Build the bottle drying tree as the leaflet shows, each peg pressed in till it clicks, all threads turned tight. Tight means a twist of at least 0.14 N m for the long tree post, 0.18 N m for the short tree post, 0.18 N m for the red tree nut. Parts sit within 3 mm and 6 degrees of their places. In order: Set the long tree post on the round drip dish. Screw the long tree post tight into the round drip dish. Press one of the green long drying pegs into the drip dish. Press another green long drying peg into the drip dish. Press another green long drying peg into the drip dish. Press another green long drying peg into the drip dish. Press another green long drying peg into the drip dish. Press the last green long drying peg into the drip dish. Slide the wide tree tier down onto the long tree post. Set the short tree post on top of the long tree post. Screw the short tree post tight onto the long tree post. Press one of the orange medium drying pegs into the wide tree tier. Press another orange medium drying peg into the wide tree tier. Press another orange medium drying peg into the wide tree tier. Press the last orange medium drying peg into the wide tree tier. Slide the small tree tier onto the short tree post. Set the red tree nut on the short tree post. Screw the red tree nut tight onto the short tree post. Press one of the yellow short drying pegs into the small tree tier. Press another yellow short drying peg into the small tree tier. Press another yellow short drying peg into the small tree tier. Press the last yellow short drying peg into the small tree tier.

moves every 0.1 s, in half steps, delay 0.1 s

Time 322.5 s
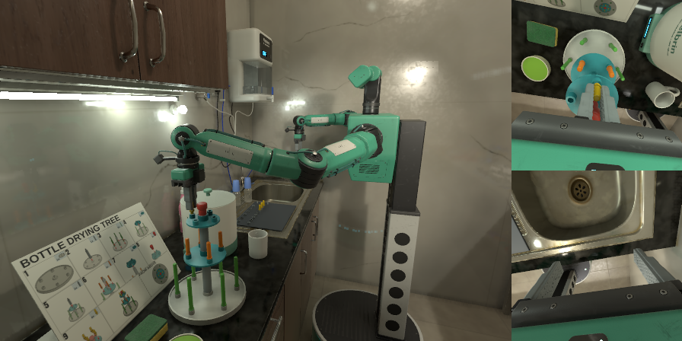C513 R577581722500600500535500594110e669525739 L453574448499600501533500594010e544545452

L502504499500500500500
hold
hold
L503514501
L503522501
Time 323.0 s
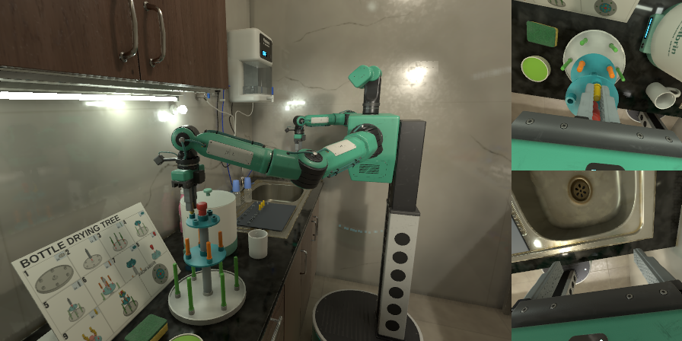C513 R577581722500600500535500594110e669525739 L453575448499600500533500594010e544546452

L502528499
L502534499
L502528499
hold
